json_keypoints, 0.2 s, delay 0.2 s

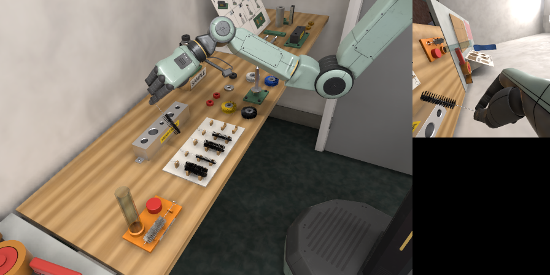R 583 473 193, 56 41 -72, -30 91 29, 0, tips 19 50 149, 22 65 150, 8 54 76, -13 52 68. Base. Camera -47 881 684, 54 -51 -67, -73 -68 -7
{"arm": {"points": [515.4, 423.1, 278.8, 585.9, 463.5, 190.0, 579.9, 481.7, 195.7], "thumb": [19.3, 49.8, 148.8], "index": [22.0, 64.8, 150.4], "middle": [8.0, 53.7, 75.8], "ring": [-13.3, 52.2, 67.6]}, "base": [0.0, 0.0, 0.000]}

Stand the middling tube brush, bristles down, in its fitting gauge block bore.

{"arm": {"points": [504.0, 460.6, 258.8, 596.5, 506.0, 196.5, 589.0, 523.9, 201.6], "thumb": [21.2, 60.4, 145.5], "index": [24.2, 54.1, 147.2], "middle": [8.0, 53.7, 75.7]}, "base": [0.1, 0.0, 0.000]}
